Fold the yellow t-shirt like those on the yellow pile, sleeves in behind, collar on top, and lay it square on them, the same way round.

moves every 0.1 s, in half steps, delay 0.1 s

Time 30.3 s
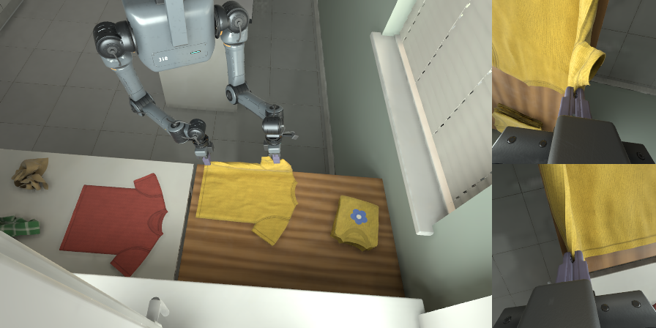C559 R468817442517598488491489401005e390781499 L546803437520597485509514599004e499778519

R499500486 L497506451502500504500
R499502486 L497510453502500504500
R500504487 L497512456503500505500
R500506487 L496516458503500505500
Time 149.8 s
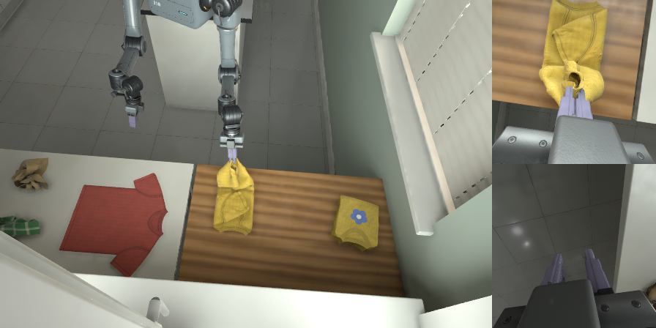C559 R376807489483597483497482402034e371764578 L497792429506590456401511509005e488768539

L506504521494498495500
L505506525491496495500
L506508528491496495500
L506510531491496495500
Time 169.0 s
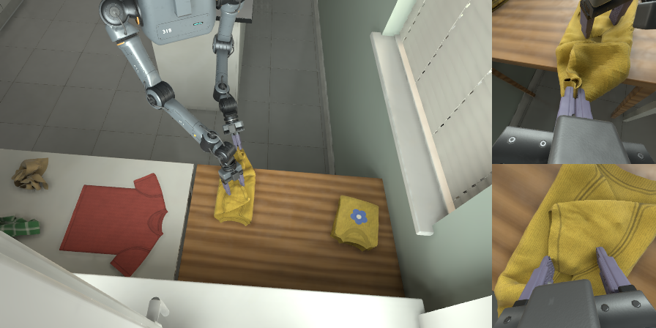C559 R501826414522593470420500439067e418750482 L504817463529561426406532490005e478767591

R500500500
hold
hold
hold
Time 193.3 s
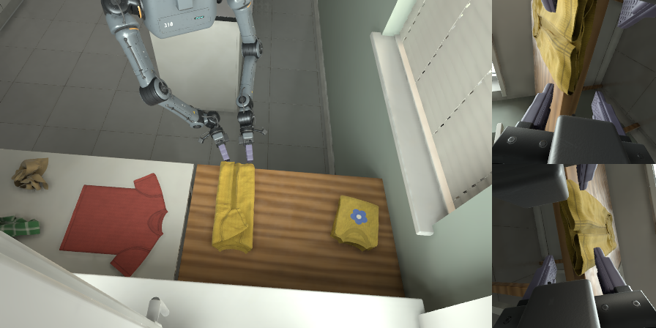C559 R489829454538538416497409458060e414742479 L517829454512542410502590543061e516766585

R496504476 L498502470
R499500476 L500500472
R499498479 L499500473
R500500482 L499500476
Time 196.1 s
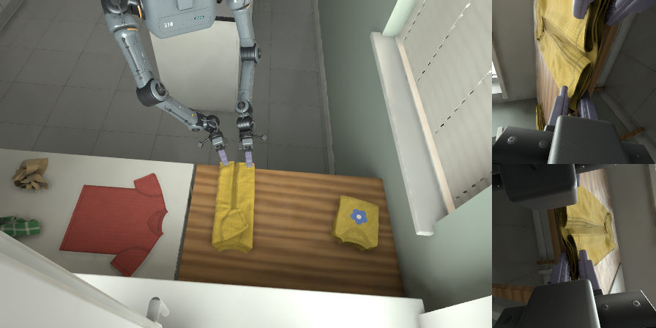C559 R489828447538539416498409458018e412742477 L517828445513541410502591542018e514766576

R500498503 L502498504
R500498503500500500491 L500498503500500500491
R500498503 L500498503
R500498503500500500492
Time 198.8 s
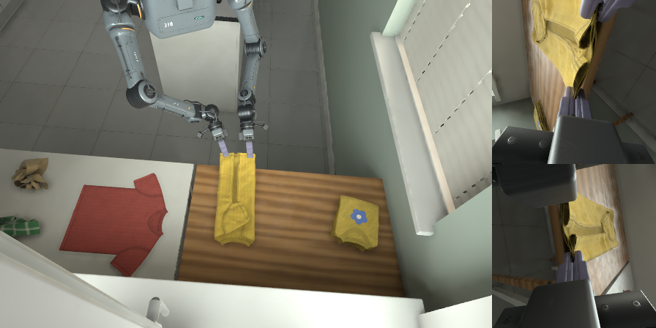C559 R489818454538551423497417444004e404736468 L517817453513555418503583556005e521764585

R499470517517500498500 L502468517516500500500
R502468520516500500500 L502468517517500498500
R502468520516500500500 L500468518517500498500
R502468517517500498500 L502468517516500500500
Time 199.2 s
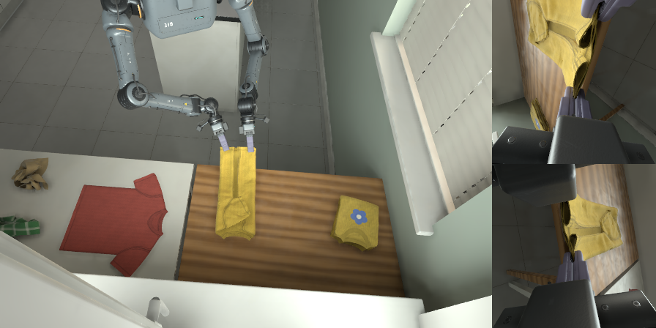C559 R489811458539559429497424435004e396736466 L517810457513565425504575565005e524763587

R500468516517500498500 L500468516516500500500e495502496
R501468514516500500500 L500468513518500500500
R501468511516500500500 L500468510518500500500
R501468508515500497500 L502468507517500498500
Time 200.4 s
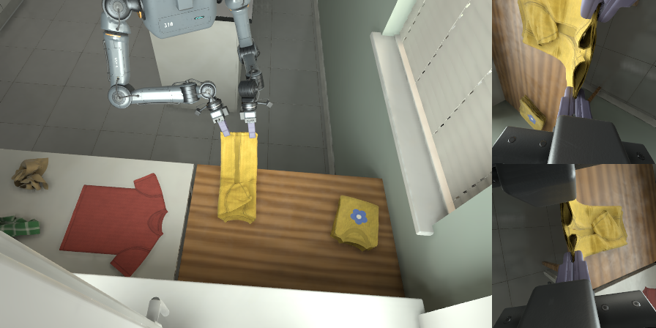C559 R490790464540577451496448415004e377756486 L518790462514584448505552585005e509767576

R503472503511500499500 L502472501511498499500
R502474501510500498500 L500474500511498499500
R500478500508500499500 L500478500508500499500
R498482499507500501500 L500482500507500501500
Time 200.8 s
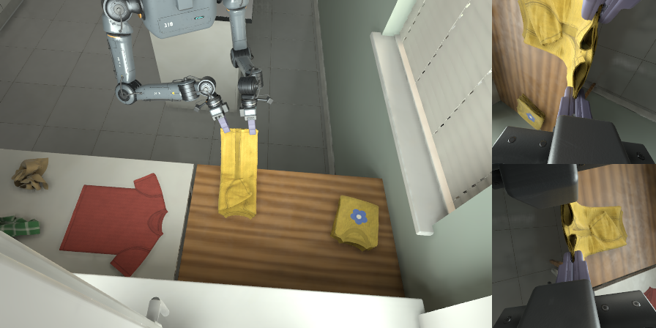C559 R490784464541581457496455411004e381763499 L518784462515588455505544589005e501767569

R499488502 L499486502506500499500
R502492501503502500500 L500490500504500498500
L500494500503500500500
R500500500 L500498500
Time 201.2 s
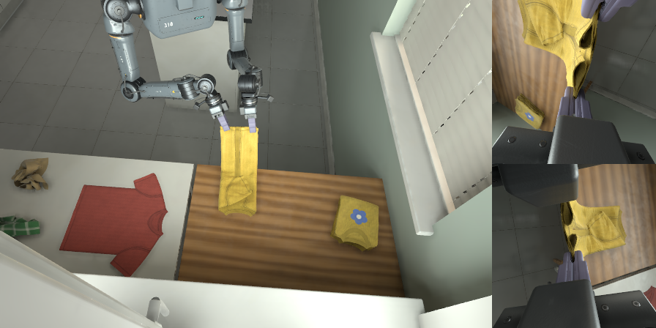C559 R489781464541582460495458409004e384765505 L518780463516590459505541591005e498767565

hold
hold
hold
hold
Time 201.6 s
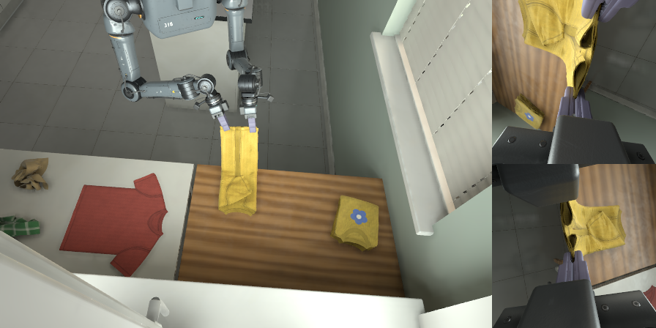C559 R489781464540582460495459409004e384765505 L518780463515590459505540591005e497766564

hold
B505497500
B517492500
B530485500
B541479500
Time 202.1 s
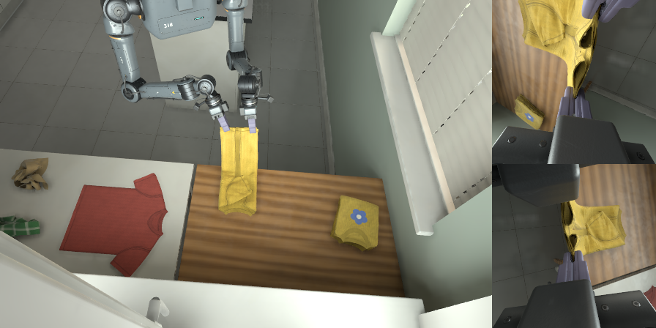C559 R489781462540583461495459409004e384765502 L518781461515590460505540591005e497766561

R499498494502498501500 B548475499
B549475499
B545477500
B536482500
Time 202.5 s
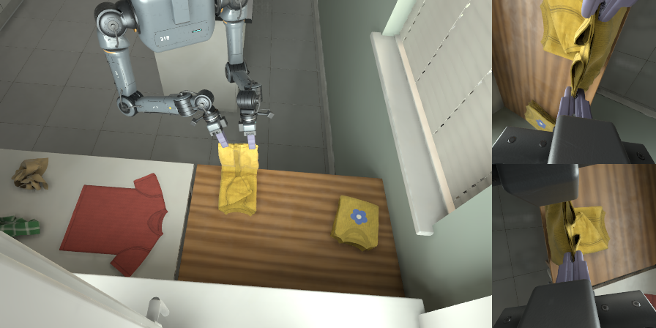C559 R489781439540583461496459409004e384765481 L517780437515590459505540591005e497766539

B523488500
B509495500
hold
hold
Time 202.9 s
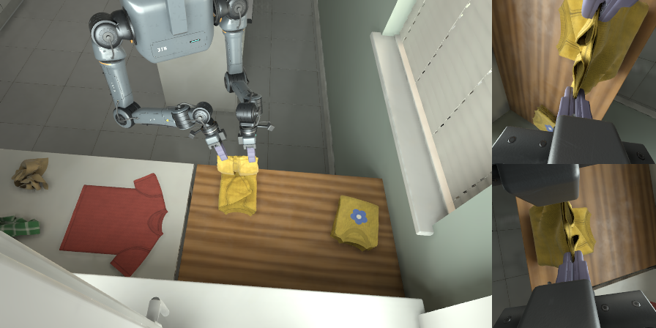C559 R488780425540583461496459409004e384765469 L517780424515590459505541591005e496766526

hold
hold
hold
hold
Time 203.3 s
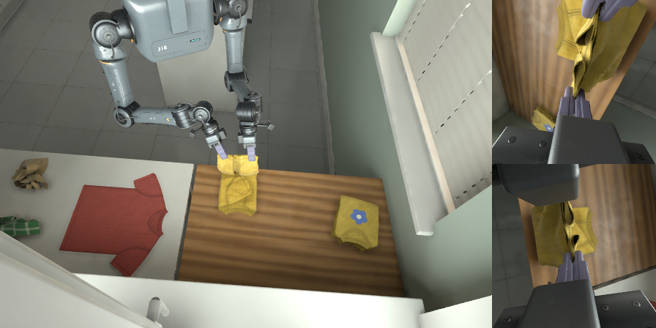C559 R488780427540583461496459409004e384765469 L517780425515590459505540591005e496766527

R500500500
hold
hold
hold
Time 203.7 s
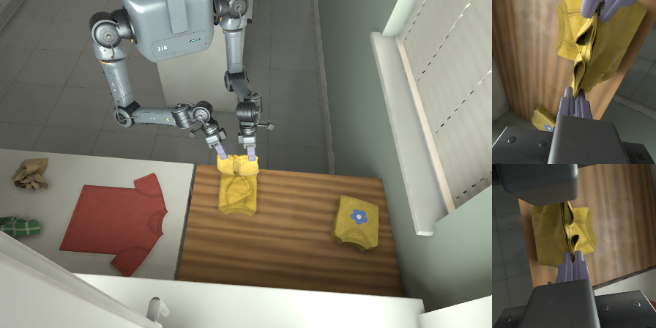C559 R488780427540583461496459409004e384765469 L517780425515590459505540591005e496766527

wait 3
R500502497 L500502497
R501502493 L501504493
R500504487 L502504488
R500506484503500500500 L501506486503500500500
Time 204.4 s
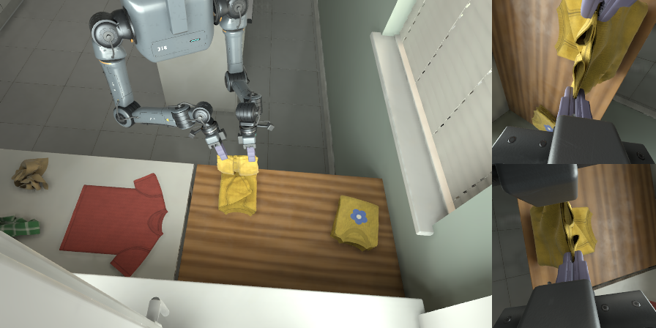C559 R488781426540583461496459409004e384765469 L517781424515590459505540591005e497766526

R500510482 L500508482
R501512477503500500500 L501512477502498501500
R502512473 L500514474502498501500
R502514476503500500500 L500514474
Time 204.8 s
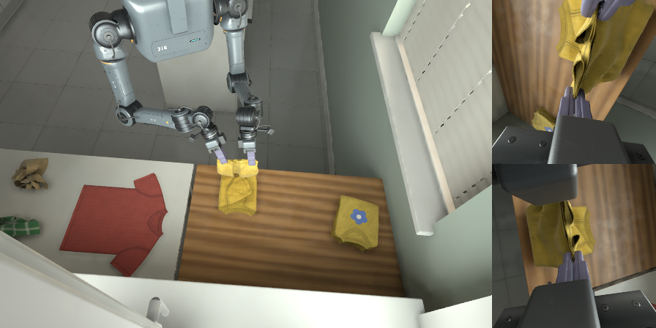C559 R488783422540583462496461408004e386766471 L517783420515591461504539592005e500765523

R500516474503500500500 L502516476503498500500
R500516474504500498500 L501518477
R500518474503498500500 L499518476503500500500
R499520476503498500500 L500518474503500500500
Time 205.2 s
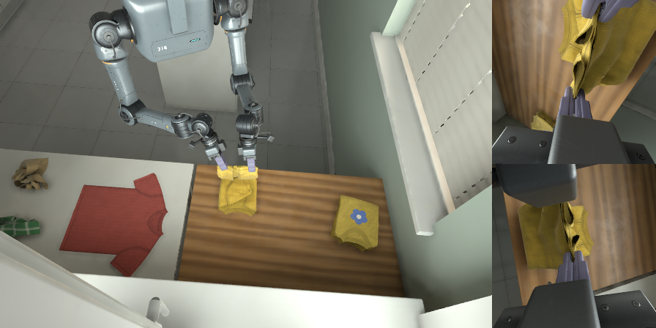C559 R489786416541584464496463407004e389766473 L517786415516591462503537593005e504763519

R500520474503500500500 L500520474
R500522474503500500500 L501522477503500500500
R501524477 L501524477
R499524476503500500500 L501526477503498500500
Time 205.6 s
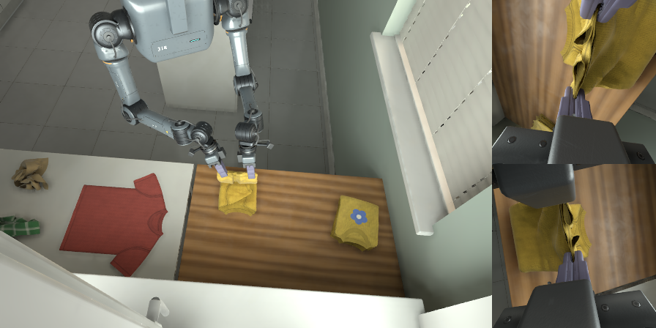C559 R489791411541585466497464407004e391766473 L517791409516592464503536593005e507761515

R500526474 L499526476
R502526476503498500500 L501526477
R501528477 L502526476502500501500
R499530479 L501530477
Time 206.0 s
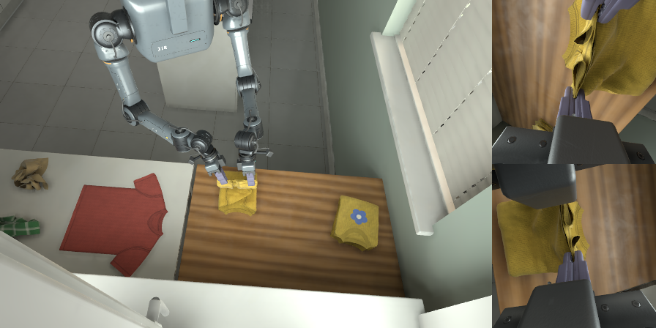C559 R489797405541585468497466406004e392765471 L517797404517592466503534594005e510758511

R499532476502500501500 L501530477501500498500
R501532477 L499532479
R502532478 L501532477
R499532479501500498500 L501534480502498501500
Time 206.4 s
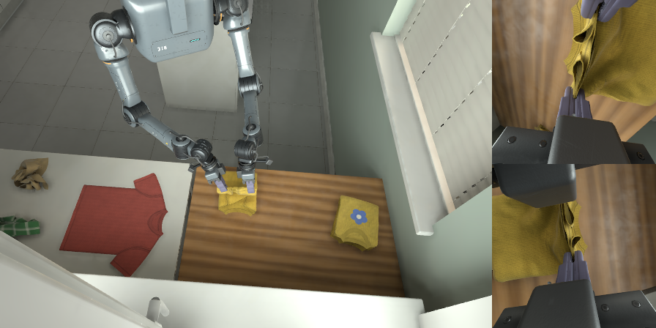C559 R489804400541586469498467406004e393764468 L517803399517593467503533594005e512755506

R498534480 L500534482
R500534482503500500500 L500532482
R500534482 L500532482503500500500
R501532483 L501532483
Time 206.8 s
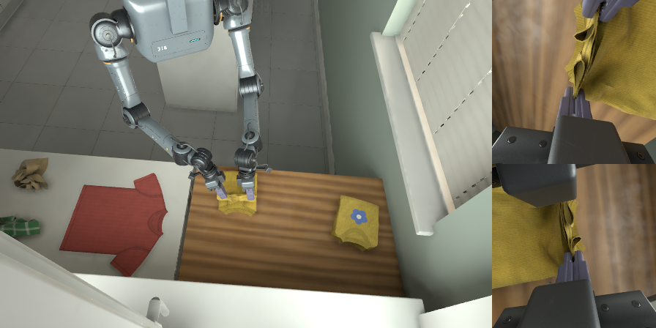C559 R489811396542586470497468405004e394763465 L517811395517593468502533595005e513752502

R500532484502498501500 L498532483
R500530487 L499532489
R500526490 L500526490
R499524492501500498500 L500522490
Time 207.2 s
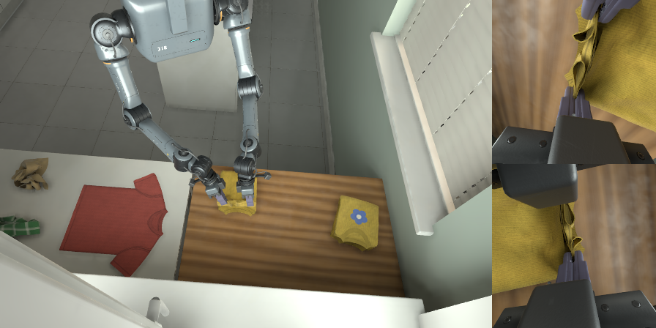C559 R489818392542586471498468405004e396761462 L517818391517593469502531595005e512749496

R499518494 L498516493
R499510494 L498510496
L501506498503500500500
R500502500
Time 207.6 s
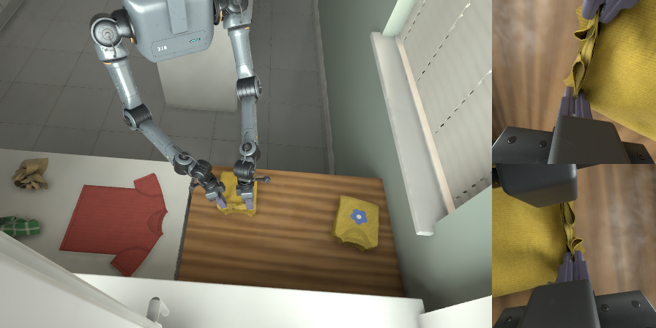C559 R489822390542586471498469405004e396761461 L517822390517593469502532595005e511747494

hold
hold
hold
hold
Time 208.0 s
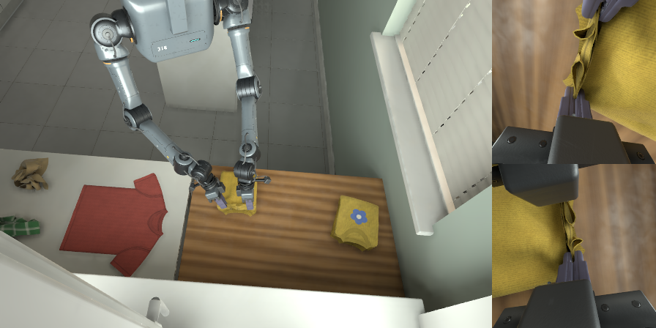C559 R489822391542586471498469405004e396761461 L517822390517594470502530595005e510746493

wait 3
R500498500502500501510 L500498500500500500510
R500496500502500501522 L500498500500500500521
R501498498500500500500
L500500500
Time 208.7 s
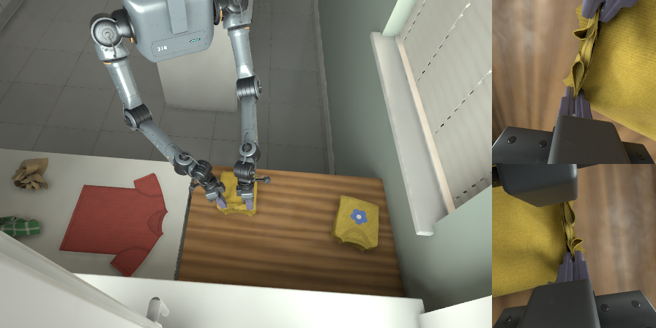C559 R489822390542586471498469405004e396761461 L517822390517594470502531595005e511746493

R500500500
hold
hold
R500500500500500500512 L500500500500500500512
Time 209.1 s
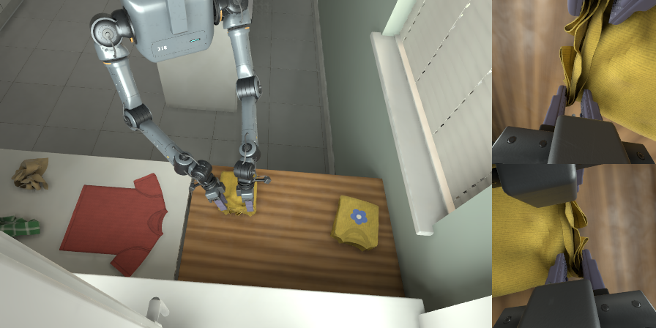C559 R489822390542586471498469405026e396761461 L517822390517594470502531595026e511746493

R500500497 L499498494
R499498492500500500506 L500498490497500500506
R500496487 L499494486
R501494486 L500494487
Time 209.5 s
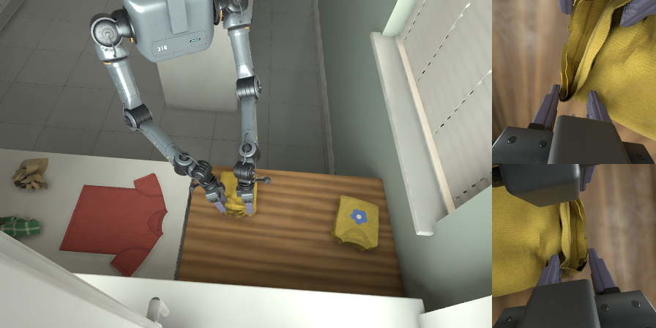C559 R489822389542586471498469405044e397760460 L517822388517594469502531595044e510745492

R500494484499500502500 L500494484
R500492482497500500500 L500494484497498500500
R498492483496500499500 L498492483494500501500
R499494486494500501500 L499496486494500501500
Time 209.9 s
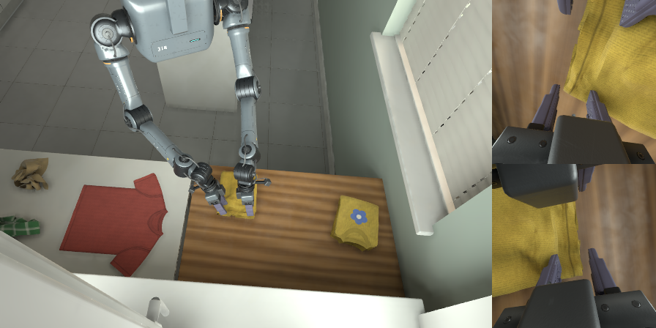C559 R489820386542586470498468405044e398759458 L517820385517593468501533595044e509743489

R499496486493500502500 L500496484493500499500
R498496483492500501500 L500494484493500499500
R498496483490500500500 L500494484492500501500
R500494484490500500500 L498494483490500500500
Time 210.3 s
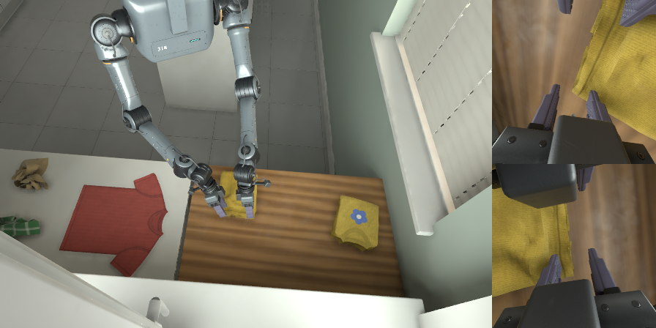C559 R489819383541585466499463407044e397759457 L517819382517591463501537593044e509742488

R501492486 L500494484493500499500
R500490484496500499500 L499490486494500501500
R500484487494500501500 L499482489494500501500
R499476494 L499476494
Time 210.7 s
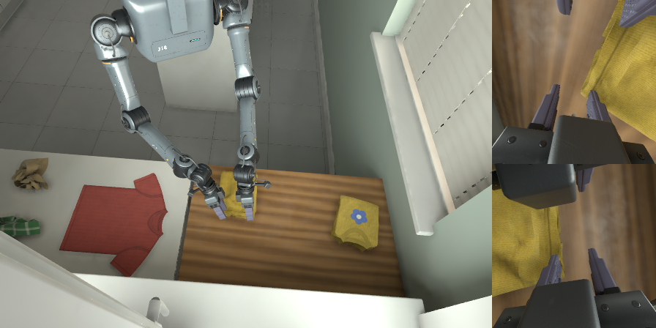C559 R489817379541582462499458409044e396758455 L517817378517589458501542591044e509741488

R500468503497500500500 L502470501
R501462506 L502462504
R500460513 L501460514
R502462517 L500464518
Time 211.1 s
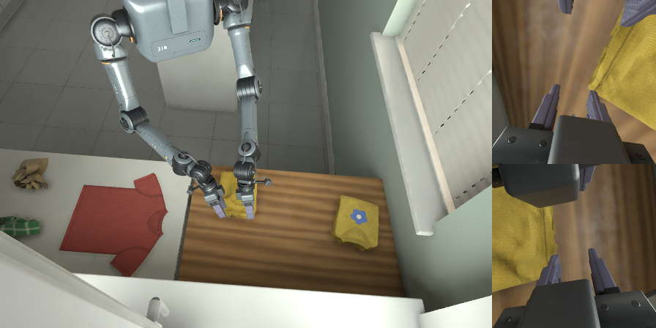C559 R489811379541582460499456410044e394758455 L517811378517588457501544590044e511743490

R501478514 L501478514
hold
hold
hold
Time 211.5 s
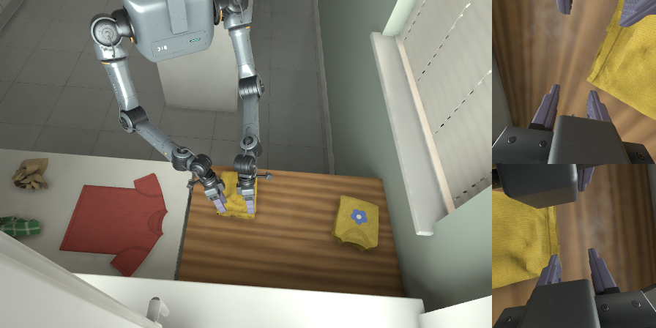C559 R489806382541582460499456410044e393759456 L517806381517589457501544590044e513746494

R500500500501500498500 L501498506497500500500
R499500504503502497500 L503498513496502502500
R498500506503504497500 L505500519495502503500
R499500507505506497503 L505498525493502502503e505528538
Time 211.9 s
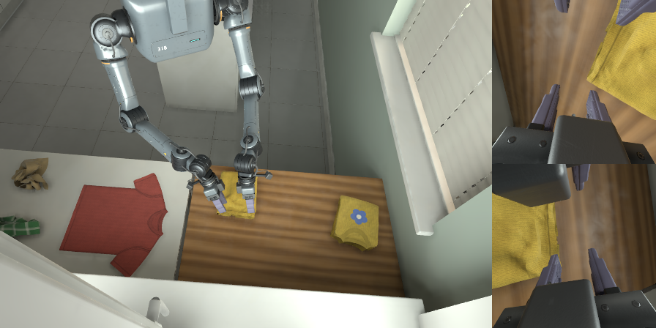C559 R489806382542582460498457410044e393759457 L517805382516588455502545589044e514748496

R498500509505508497500 L506496531492504504500
R497500510505508494500 L506496536491504505500
R497502513506510492500 L508496540489504507500
R497502516508510494504 L507496545488506505500
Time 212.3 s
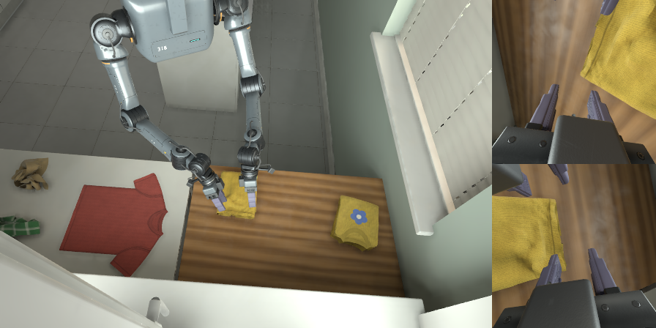C559 R488805384542582461491461409045e393761460 L519804388512585450502551586047e515754506

R497500516508510494500 L507496545488506505500
R500500516508512494500 L506498543488506505503
R502502517508512494500 L504498542486506507500
R502502517508512494503 L504498542486506507500
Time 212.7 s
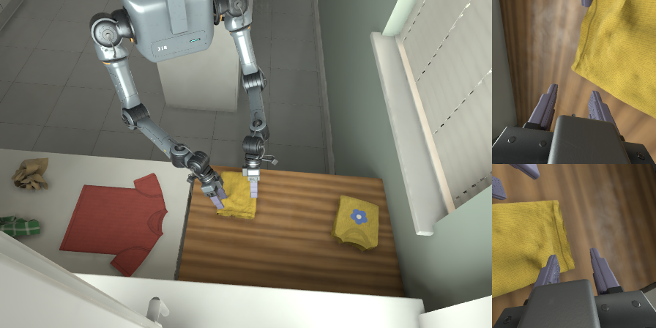C559 R488806387543582462482467407049e394762464 L520803398506581441503558581050e517760519

R500502518508510494500 L504498542488506505500
R500502518506510492500 L503498541489506507500
R503504518506512492500 L503500541488504508500
R506504521509512492505 L501502542486506507504e496510556
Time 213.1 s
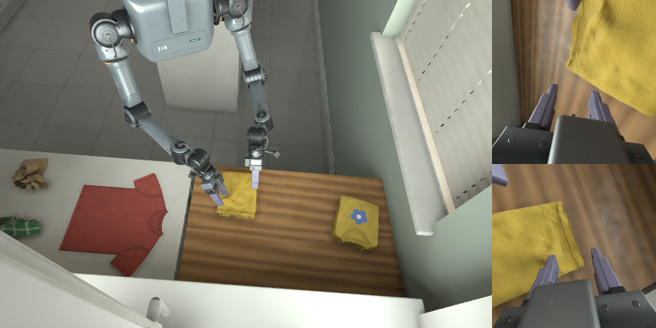C559 R488806391545582463473473408052e394764468 L521803407500575434504566575050e518763532

R511506525509512492500 L500502541486508507500
R515508525509512492500 L500502541486508507506
R520510526509514492500 L498502540485508506500
R521514528509514492504 L495502540484510507506
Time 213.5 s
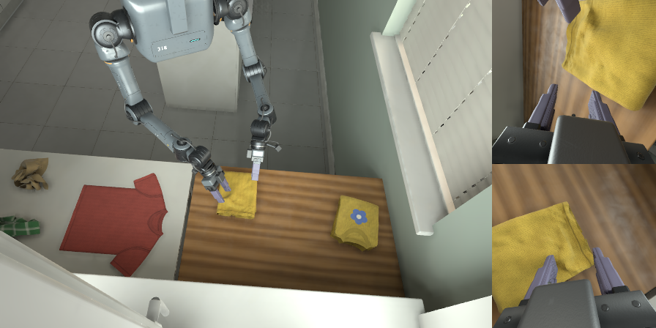C559 R490807396546581464463482409057e395765473 L521803417492568427504574568051e518765545

R521516528509512492500 L494506542485510509500
R525514526508512491500 L493506541485510509500
R525516523508512491500 L494506539485510506500
R522518521509512492505 L491506539485510506503
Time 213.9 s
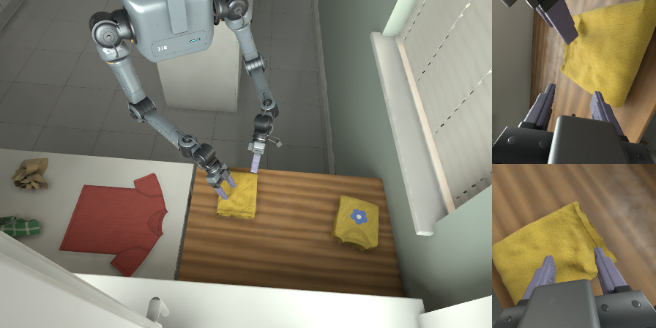C559 R495811402548581465453491412061e398766477 L520804426483558420504581558057e518764556

R518518520509514492500 L491506536485508509500
R516518516508512494500 L491506534485508509500e491496534
R512520510505508497500 L489508532484510507500
R509522508 L490506528485510506503
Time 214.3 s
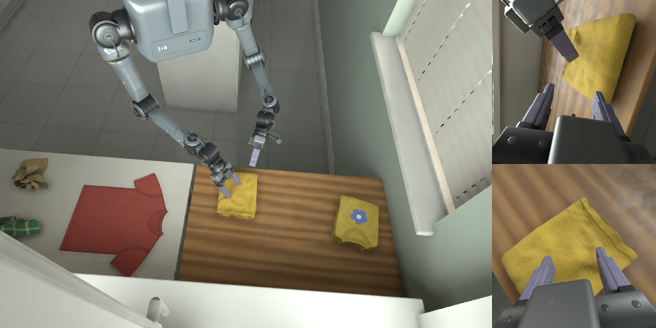C559 R499814406549580466445498417066e401766480 L518805433476549416503587550060e517763565

R508524506 L493506525488510505500
R506526505 L491508524492510506500
R506524502 L491508521495508506500
R502520501 L490508518496508505500
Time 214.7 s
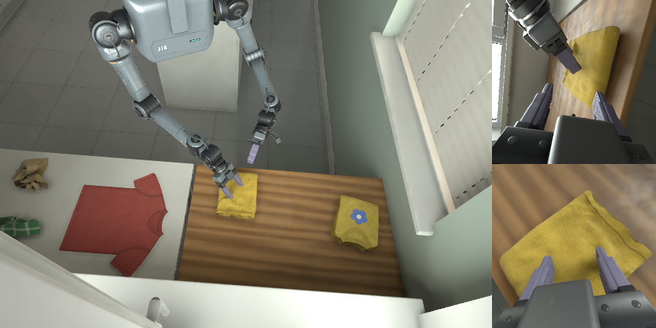C559 R501820408549580466443500418066e402765480 L516807440466538414502592540063e518762569

R500516500 L490510515497508503500
R500514500 L493510512497508503500
R500510500 L494508511499506502500
R500508500 L494506508499506502500
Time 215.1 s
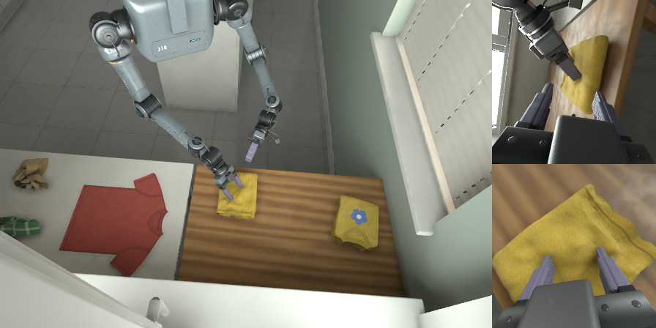C559 R502824408549580466443500418066e403765480 L514809443460535415502593537063e520761570

L493506505
R500506500 L497504503500504503500
hold
L501500498500500500500
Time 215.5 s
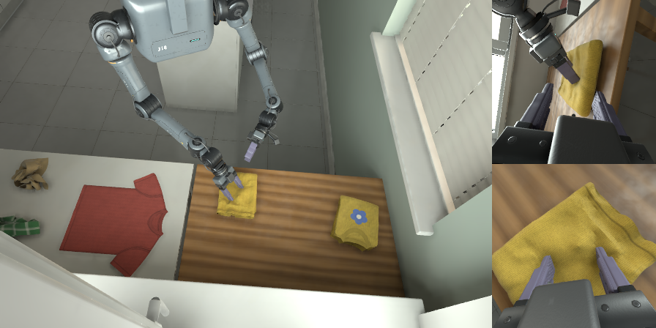C559 R502825408549580466443500418066e403765479 L512810445457534416502593537063e521761570

R499504502500500500500
hold
hold
hold
